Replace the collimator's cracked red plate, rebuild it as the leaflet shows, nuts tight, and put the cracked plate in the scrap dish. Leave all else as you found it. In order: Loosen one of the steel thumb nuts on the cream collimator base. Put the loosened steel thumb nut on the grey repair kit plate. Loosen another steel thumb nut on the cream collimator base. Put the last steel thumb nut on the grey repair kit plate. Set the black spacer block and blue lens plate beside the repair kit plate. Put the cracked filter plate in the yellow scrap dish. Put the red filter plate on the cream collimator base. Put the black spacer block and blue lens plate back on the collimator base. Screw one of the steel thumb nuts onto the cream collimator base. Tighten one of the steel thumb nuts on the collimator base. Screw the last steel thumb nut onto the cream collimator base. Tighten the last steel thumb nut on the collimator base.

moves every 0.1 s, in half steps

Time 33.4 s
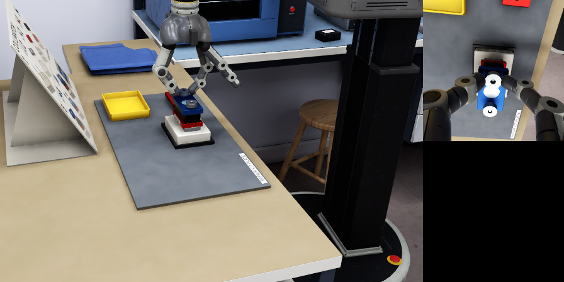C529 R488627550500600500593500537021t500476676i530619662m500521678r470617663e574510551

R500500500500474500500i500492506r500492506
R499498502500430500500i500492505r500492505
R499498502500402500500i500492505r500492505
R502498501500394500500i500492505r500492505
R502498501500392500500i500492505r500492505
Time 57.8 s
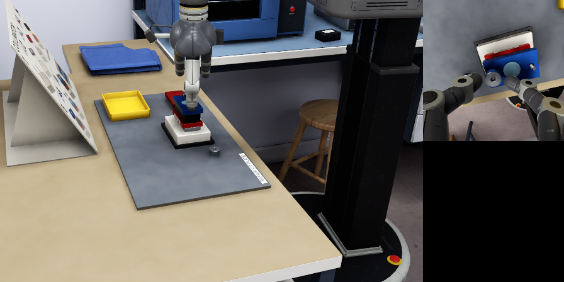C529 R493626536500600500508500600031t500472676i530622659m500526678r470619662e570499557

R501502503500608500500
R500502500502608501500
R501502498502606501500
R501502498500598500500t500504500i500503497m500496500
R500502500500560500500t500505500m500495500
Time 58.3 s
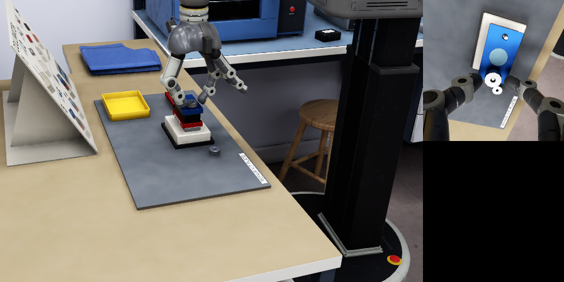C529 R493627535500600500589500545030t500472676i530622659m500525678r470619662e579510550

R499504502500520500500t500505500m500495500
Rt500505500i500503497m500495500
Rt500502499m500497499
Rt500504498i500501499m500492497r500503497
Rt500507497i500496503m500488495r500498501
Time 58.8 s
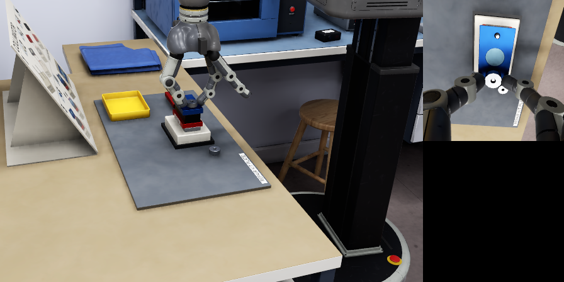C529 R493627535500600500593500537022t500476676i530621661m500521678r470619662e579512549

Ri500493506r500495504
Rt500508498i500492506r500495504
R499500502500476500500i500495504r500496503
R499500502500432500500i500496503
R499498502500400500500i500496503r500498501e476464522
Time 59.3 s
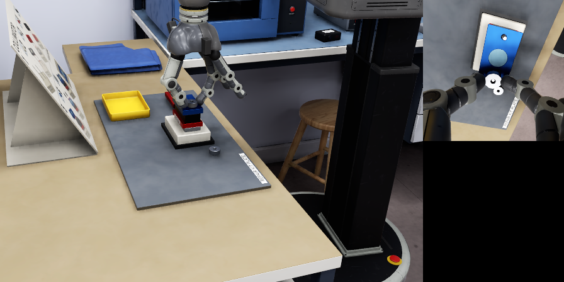C529 R493627535500600500581500558021t500476676i530611668m500521678r470610669e577509551

R499498502500392500500
R499500502500392500500
R499500502500392500500r500496502
R499498502500392500500r500494503
R499500502500394500500
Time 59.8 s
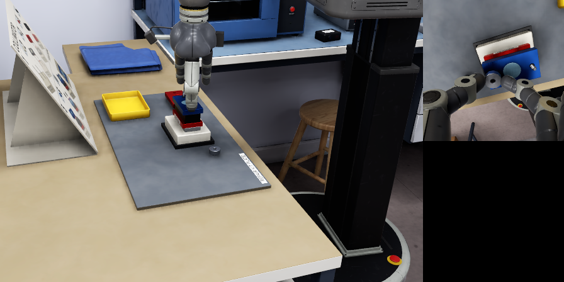C529 R493627536500600500490500599021t500476676i530608671m500520678r470605671e568498559

R499500502500394500500r500494503
R499498502500392500500r500494503
R498500499501392498500
R498500499501394498500m500489497r500495502
R500498500500394500500e471484528
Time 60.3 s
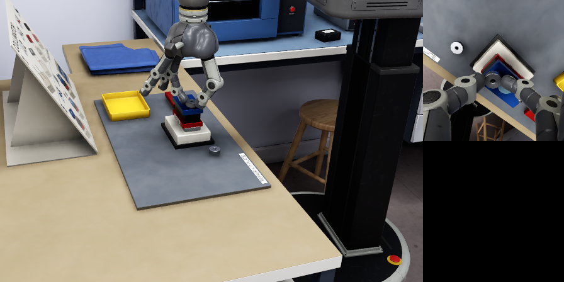C529 R493627536500600500409500541021t500476676i530607671m500520677r470598675e558491568

R500500500500392500500
R500500500500392500500
R500500500498394499500
R500500500498394499500
R500500500500392500500
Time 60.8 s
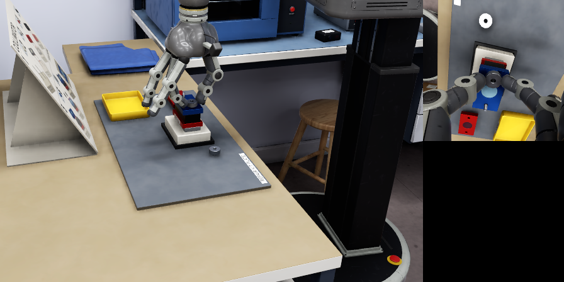C529 R493627536500600500418500442021t500476676i530607671m500521678r470595676e549487577

R500500500500392500500
R500500500501394498500e472498524
R500500500500394500500
R502500501500392500500
R502500501500392500500
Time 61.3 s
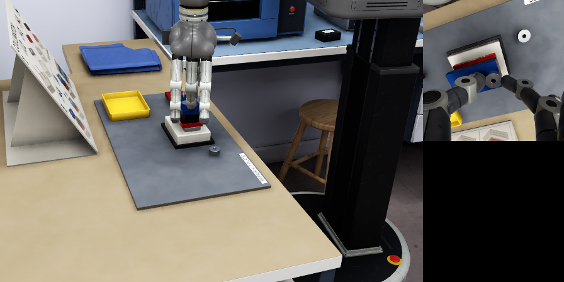C529 R493627535500600500509500400021t500477676i530607671m500521678r470595676e541486585

R500500500500394500500
R502500501500394500500
R502500501500392500500
R502500501500392500500
R501500503500394500500e476506522
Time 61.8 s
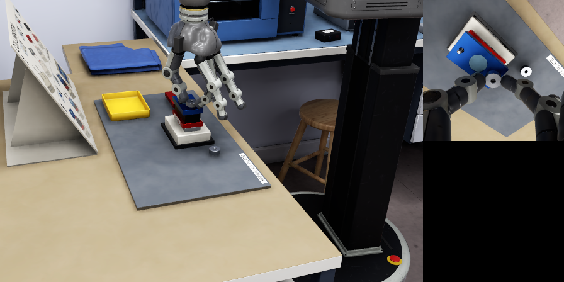C529 R493627535500600500591500458021t500476676i530607671m500521678r470595676e533487593

R499500502500418500500
R500500500500462500500
Rt500504499m500494498
Rt500499500m500499500
R500498500500526500500t500498500m500502500
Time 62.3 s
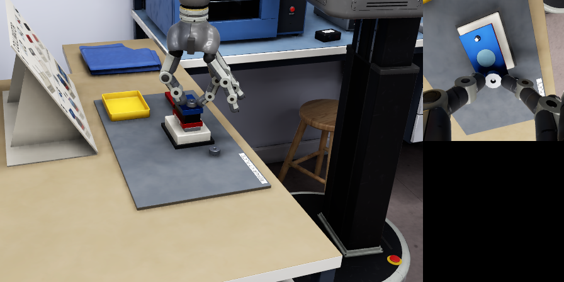C529 R493627535500600500600500494022t500476676i530607671m500521678r470595676e530488595

R500496500500570500500t500497500m500503500
R500496500500598500500t500496500m500504500
R500498500500606500500t500497500i500503498m500504500r500505497
R499500502500608500500i500508494r500516492
R500500500500608500500i500511492r500517491
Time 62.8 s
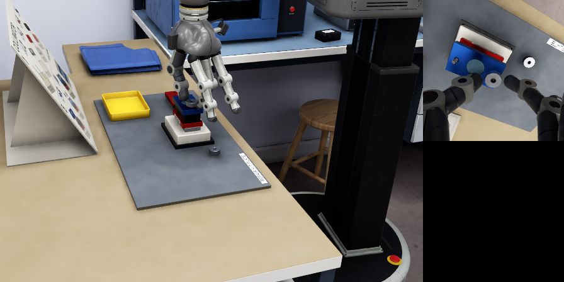C529 R493626535500600500560500420031t500472676i530610669m500526678r470601673e536486589

R500500500500608500500i500508494r500516490
R500500500500608500500r500513490e534500468
R500500500500606500500i500505495r500512491
R500498500500606500500i500506495r500509493
R499500502500608500500i500507494r500505496
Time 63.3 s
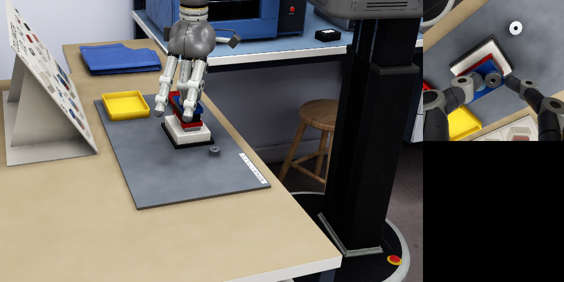C529 R493626535500600500461500408031t500472676i530619662m500526678r470623659e545486581

R499500502500608500500
R500500500500606500500i500502498
R500500500500606500500
R499500502500606500500e536512464
R499500502500606500500i500503497
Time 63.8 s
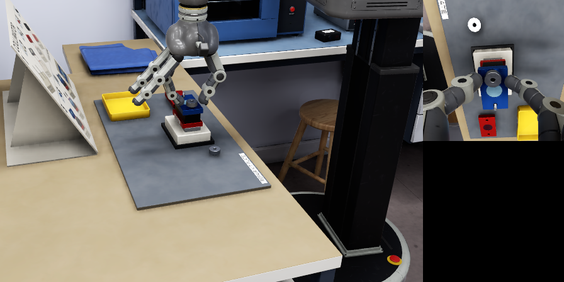C529 R493626536500600500401500488031t500472676i530622660m500526678r470625657e553489573

R502500501500608500500
R502500501500608500500
R500500500500606500500
R500500500500606500500
R500500500502606501500
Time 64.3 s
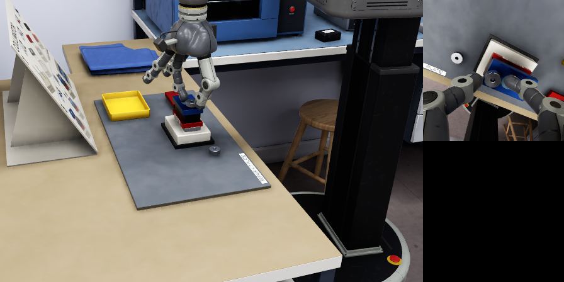C529 R493626536500600500440501580031t500472676i530622659m500526678r470625657e563493564

R502502501502606501500
R502500501500608500500
R502500501500608500500e538536468
R500500500500606500500
R500502500502606501500
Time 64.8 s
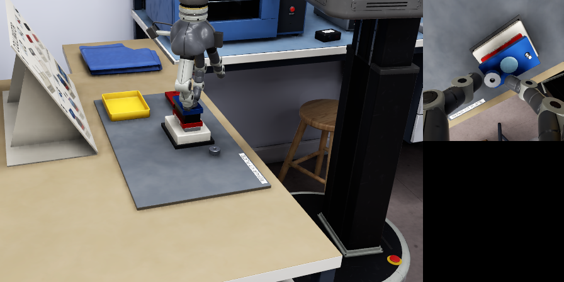C529 R493626536500600500539500592031t500472676i530622659m500526678r470625657e573502555

R500502500502606501500
R500504500500606500500
R500504500500582500500t500506500i500502498m500494500
R500504500500538500500
hold
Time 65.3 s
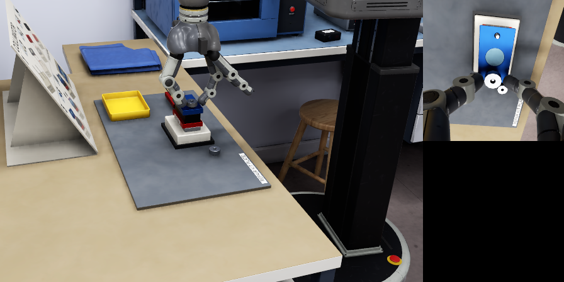C529 R493627535500600500593500537025t500475676i530622660m500523678r470625657e579512549

Rt500501499m500498499
Rt500503499i500502498m500495498r500499501
Rt500506498i500499501m500491497r500495504
Rt500508497i500494505m500489496r500491507
R499500502500476500500i500492506r500492507
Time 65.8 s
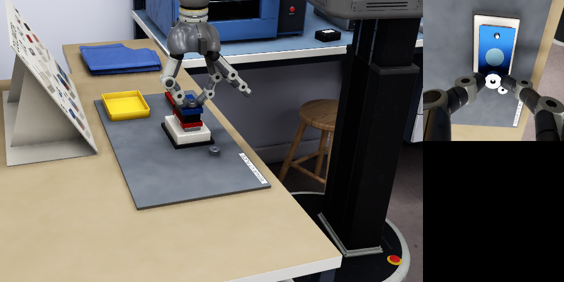C529 R493627535500600500593500537020t500477676i530619662m500520678r470620661e579512549

R499498502500432500500t500508497i500491507m500489496r500492506
R499498502500400500500i500493505r500492506
R499498502500392500500i500493504r500492506
R499498502500392500500i500496502r500492505e472464526
R499498502500392500500i500496503
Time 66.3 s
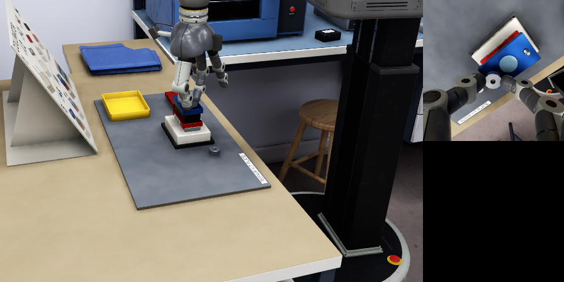C529 R493627536500600500531500595019t500477675i530607670m500520677r470609670e572502555

R499498502500392500500i500493504r500498501
R499498502498392499500i500494504r500496502
R499498502498394499500i500499500r500495503
R499498502500394500500i500499500
R500498500500394500500
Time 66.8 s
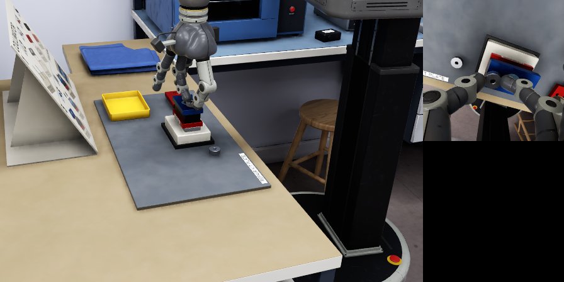C529 R493627536500600500433500575019t500477675i530603673m500519677r470601674e562493564

R498498499500392500500i500496502m500490497r500498501
R500498500500392500500i500496502e468484529
R500498500500394500500
R500498500499394497500
R500498500499392497500i500497501r500499500
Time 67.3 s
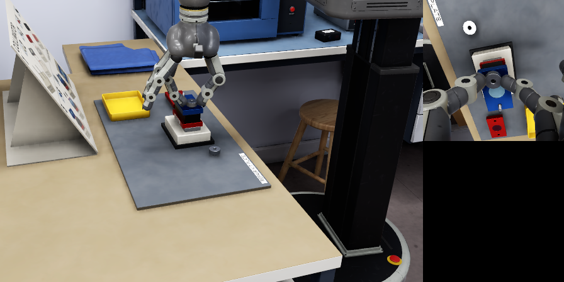C529 R493627536500600500402500480019t500477675i530598675m500520678r470599675e553489573

R500500500500392500500
R500498500500394500500
R500498500500394500500i500498501r500497501e472494526
R500500500500392500500
R502498501500392500500
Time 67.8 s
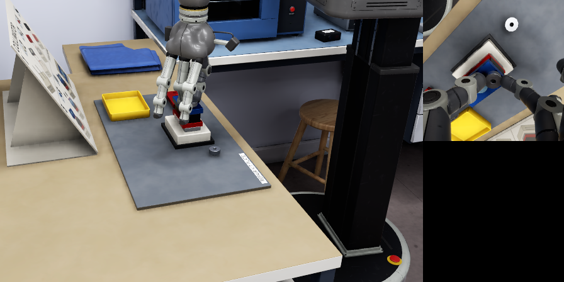C529 R493627535500600500468500405019t500477675i530595676m500520678r470596676e544487581

R502498501501392498500
R502500501501394498500
R502500501500394500500
R502498501500394500500e477502524
R502498501500392500500
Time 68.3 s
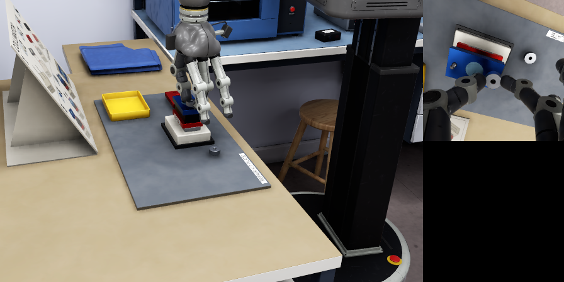C529 R493627535500600500566500425019t500477675i530594677m500520678r470596676e536487589

R501500503500392500500
R501500503500394500500
R499498502500418500500
R499498502500462500500
R500498500500492500500t500504499m500494498
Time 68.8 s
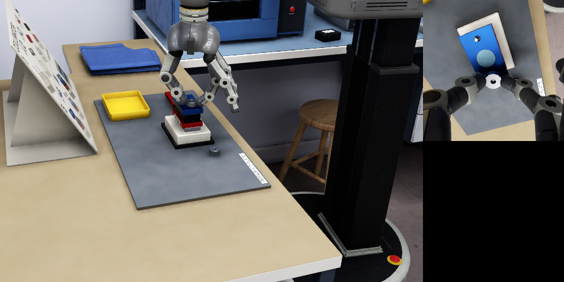C529 R493627535500600500600500494019t500477675i530594677m500520678r470596676e530488596

Rt500499500m500499500
R499496502500526500500t500498500m500501500
R499496502500570500500t500497500m500503500
R500498500500600500500t500496500m500503500
R501498498500608500500e531492469
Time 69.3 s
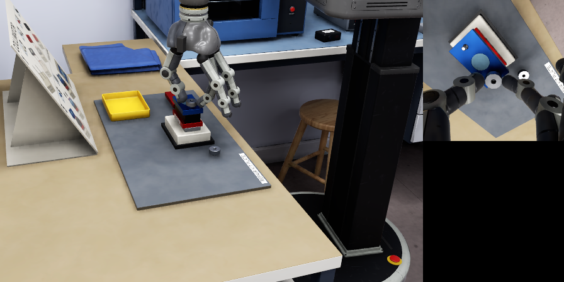C529 R493626536500600500587500451025t500474676i530594677m500523678r470596676e533487593

R501498498500608500500t500499500m500502500
R500500500500608500500i500510495m500502500r500510495
R499500502500608500500t500499500i500517491r500518489
R500500500500606500500i500523486r500520488
R500500500500606500500i500519487r500518488
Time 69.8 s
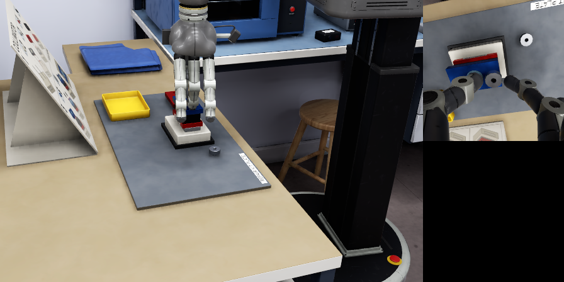C529 R493626535500600500501500400030t500472676i530609669m500525678r470610668e541486585

R500500500500606500500i500513490r500513491e534504468
R500500500500608500500i500508493r500508493
R500500500500608500500i500505496
R499500502500606500500i500503497r500502498
R499500502500606500500r500503497
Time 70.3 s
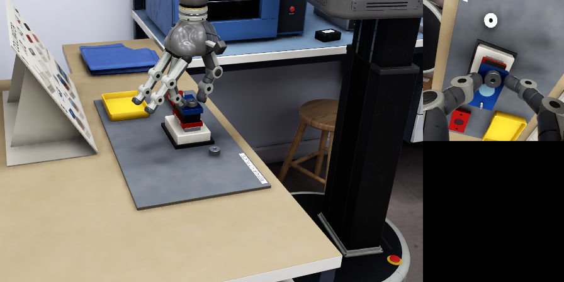C529 R493626535500600500414500449030t500472676i530625657m500526678r470620661e550487576

R502500501500606500500r500503497
R502500501500606500500r500505496
R499500502500608500500i500503497e537516465
R499500502500608500500i500503497r500505496
R501500498500606500500i500503497r500504496
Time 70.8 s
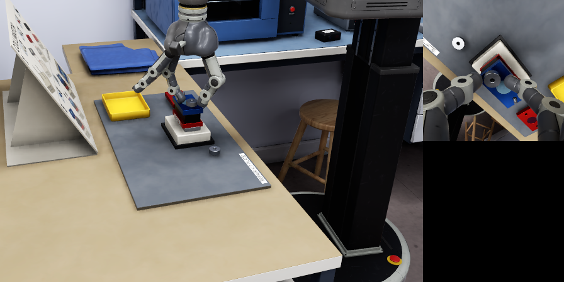C529 R493626536500600500413500549030t500472676i530619662m500526678r470623659e559491567

R502500501500606500500i500503497r500502498
R499500502502606501500i500503497
R502500501502606501500i500503497
R501500498500606500500
R500500500500606500500i500505496
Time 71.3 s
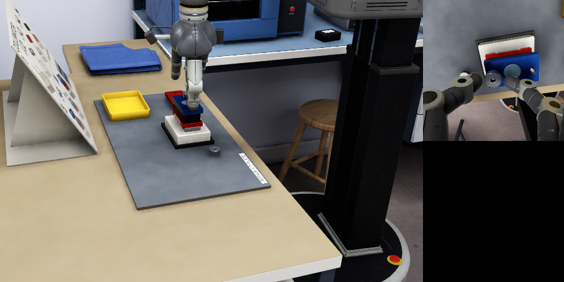C529 R493626536500600500498500600030t500472676i530615665m500526678r470625657e569498559

R499500502500606500500i500506495e539538466
R502500501500608500500
R503502499502608501500i500505496
R500504500502606501500i500505496
R500504500500580500500t500505500i500506495m500494500
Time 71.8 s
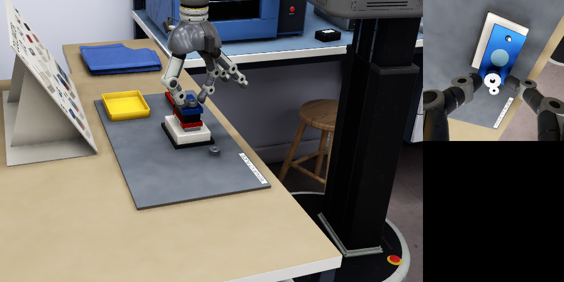C529 R493626536500600500585500552030t500472676i530621660m500526678r470625657e578510550

R500502500500538500500
Rm500494500
Rt500501500m500498499
R499502502t500502499i500499500m500494498r500499501
Rt500505498i500496503m500490496r500494505
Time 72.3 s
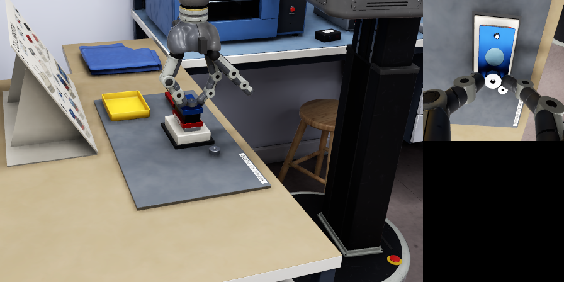C529 R493627536500600500593500537023t500475676i530624658m500521678r470624657e579512549

Rt500507497i500493506m500488495r500493506
Ri500492506m500488496r500493506
R500500500500492500500t500507498i500492506r500492506
R499498502500454500500i500492506r500492506
R499498502500414500500i500492505r500492506
